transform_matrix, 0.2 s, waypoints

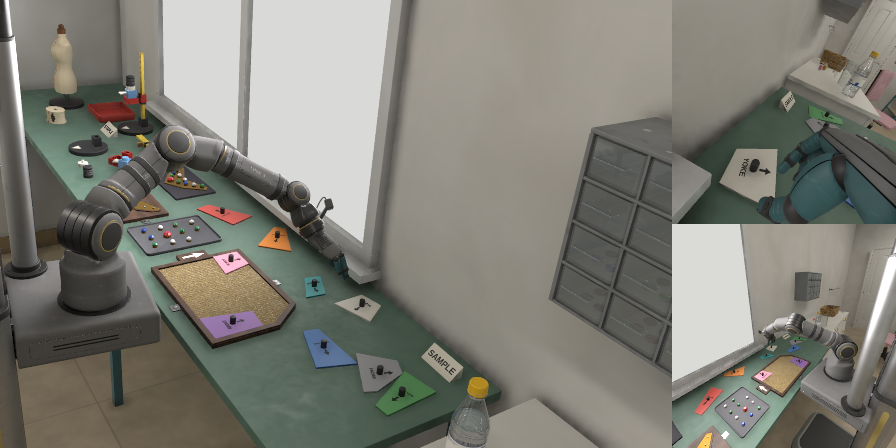R 634 -17 843, 39 3 -92, 7 -100 0, 18, tips 13 18 105, 13 61 105, 5 36 62. Base. Camera -136 -1390 1739, 43 79 -44, 89 -44 9
matrix: 0.919 0.066 0.389 0.634 0.060 -0.998 0.028 -0.017 0.390 -0.002 -0.921 0.843; gripper: 0.018; thumb: 0.013 0.018 0.105; index: 0.013 0.061 0.105; middle: 0.005 0.036 0.062
base: 0.000 0.000 0.000

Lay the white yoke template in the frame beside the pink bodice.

matrix: 0.929 0.007 0.369 0.669 0.007 -1.000 0.002 -0.061 0.369 0.001 -0.929 0.819; thumb: 0.013 0.018 0.104
